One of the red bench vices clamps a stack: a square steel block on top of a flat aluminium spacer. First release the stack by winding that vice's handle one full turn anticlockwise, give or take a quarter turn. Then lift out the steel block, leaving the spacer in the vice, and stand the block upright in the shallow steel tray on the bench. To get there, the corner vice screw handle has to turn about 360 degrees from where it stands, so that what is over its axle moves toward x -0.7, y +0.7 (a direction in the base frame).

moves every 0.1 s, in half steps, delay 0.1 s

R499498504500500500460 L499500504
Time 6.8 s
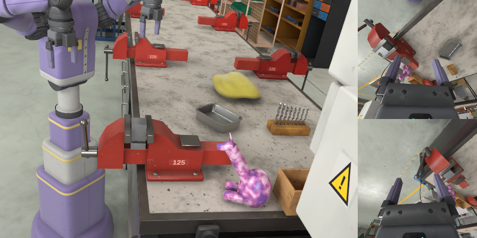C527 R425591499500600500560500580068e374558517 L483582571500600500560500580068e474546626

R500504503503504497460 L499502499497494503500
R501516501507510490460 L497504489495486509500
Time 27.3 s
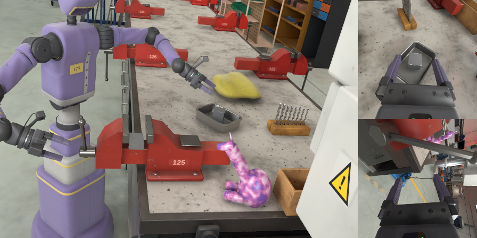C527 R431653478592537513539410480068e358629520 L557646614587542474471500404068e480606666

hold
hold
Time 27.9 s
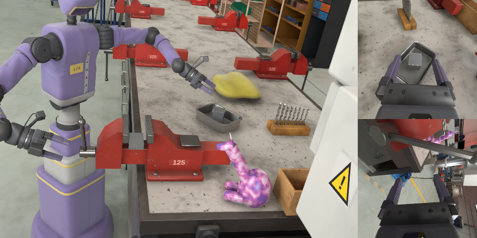C527 R431653478592537513539410480068e358629520 L557646613587542474471500404068e480606666

hold
hold
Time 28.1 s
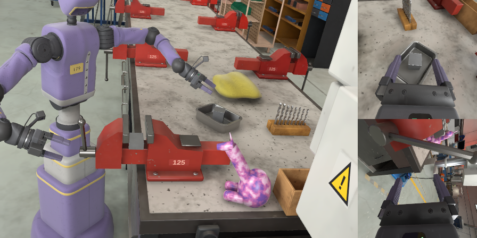C527 R431653478592537513539410480068e358629520 L557646613587542474471500404068e480606666

done
